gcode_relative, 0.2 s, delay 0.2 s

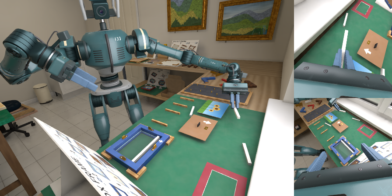R 547 -104 343, 3 74 -67, 100 2 8, 110. L 554 527 98, 58 -41 -70, -57 -82 1, 10. Base. Camera 1070 -74 496, -87 25 -42, 32 94 -9

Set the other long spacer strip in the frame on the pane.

T2 G91 G1 X0.0 Y0.0 Z0.0 A0.0 B0.0 C0.0 S0.0
M100 (base) 9.6 -27.8 3.3
